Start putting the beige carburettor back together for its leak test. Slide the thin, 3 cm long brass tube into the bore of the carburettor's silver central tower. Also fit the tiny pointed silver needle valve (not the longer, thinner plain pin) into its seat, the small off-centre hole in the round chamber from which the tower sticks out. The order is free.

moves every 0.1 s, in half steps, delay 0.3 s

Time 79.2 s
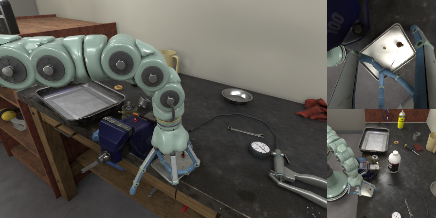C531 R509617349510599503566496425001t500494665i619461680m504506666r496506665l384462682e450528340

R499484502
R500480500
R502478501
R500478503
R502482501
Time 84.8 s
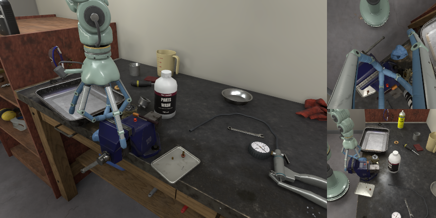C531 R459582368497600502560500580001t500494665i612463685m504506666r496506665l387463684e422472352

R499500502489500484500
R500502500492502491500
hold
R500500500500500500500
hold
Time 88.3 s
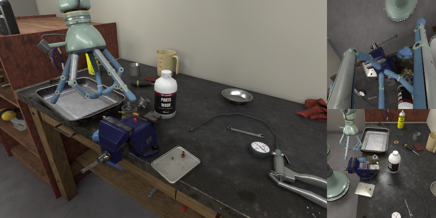C531 R457565369521595478530515594013t500488665i637455667m508510666r492510665l364456668e400462369

R496488505461444505500i503499497
R495490506458446506500
R496490505457446507500
R498494506457448510500
R498496503456450512500
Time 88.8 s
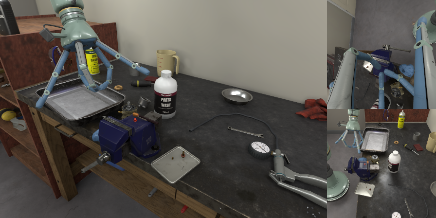C531 R457561369533586462484545588013t500488665i636456668m508510666r492510665l363456667e392465378

R496498502453452512500
R495498504452452514500
R496500502452454514500
R496502502451456515500
R496504502448458516500
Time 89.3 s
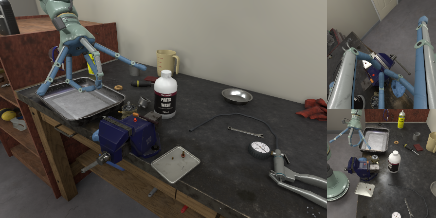C531 R457558369547572448445569546013t500488665i637456667m508510666r492510665l363456667e384472388

R496508502447460517500
R496510499447462517500
R496512499447462520500
R496512502447464520500
R498514503445466519500e472556517
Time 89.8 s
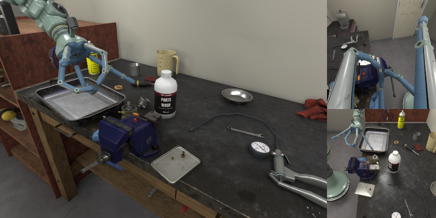C531 R457558369560553440427567487013t500488665i637456667m508510666r492510665l363456667e376482396

R498516503443468519500e474558515
R496518499441470521500e481550518
R497518500441470521500
R497518500441470521500
R496520499439472521500
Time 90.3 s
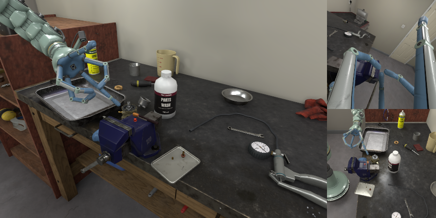C531 R457561369572532439431529433013t500488665i637456667m508510666r492510665l363456667e368498402

R496522499441476521500
R497522500445478519500
R500528497454480515500e492546507
R501538496466486512500
R505544496482492507500
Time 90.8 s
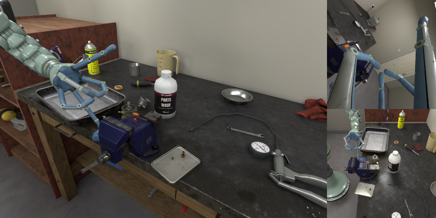C531 R457565370582516445447481417013t500488665i637456667m508510666r492510665l363456667e364508404

R506550495
R506544495
R505530496500500500500
R502516497
R500506500
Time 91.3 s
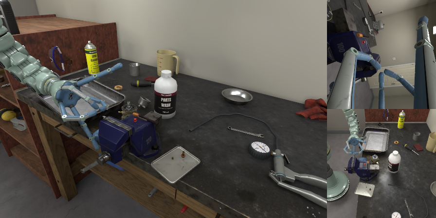C531 R458575369586510450457460419013t500488665i637456667m508510666r492510665l363456667e365520405

hold
R500500500
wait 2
R503500500
R505500496
R508498493
R508498493
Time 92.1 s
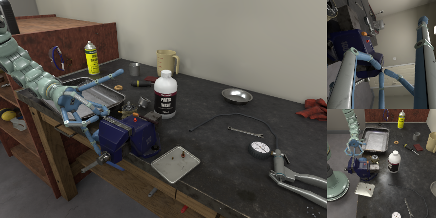C531 R458578368586510450457460419013t500488665i637456667m508510666r492510665l363456667e367524405

R506498495
R506500495
R505500496
R504500498
hold
